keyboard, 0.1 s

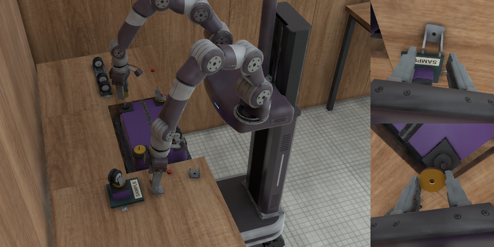R -282 1186 1561, -1 100 0, -22 0 -97, 44. L -123 1197 1082, -19 98 -4, 21 0 -98, 54. Base. Camera 1273, -1 66 75, 100 1 0

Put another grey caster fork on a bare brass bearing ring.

R> d3 f1 s8 x10 L> f8 w1
